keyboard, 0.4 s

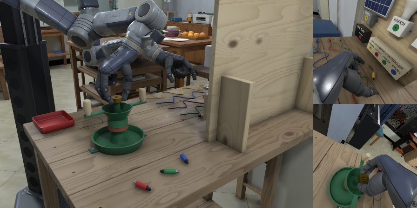R -111 247 699, 0 100 0, -91 0 -42, 24, tips 15 25 124, 24 63 126, 6 65 125, -10 41 65, -21 39 58. L 97 264 958, 28 60 -75, -94 0 -35, 50, tips 15 -2 125, 15 -92 125, 6 -43 75, -9 -40 66, -21 -39 60. Base. Camera 1209, 0 36 93, 100 0 0

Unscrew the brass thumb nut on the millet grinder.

R> d1 q47 x16 thumb 0 3 -1 index 0 -1 0 middle 0 -3 1 ring 0 0 -2 little 1 0 -1 L> x1
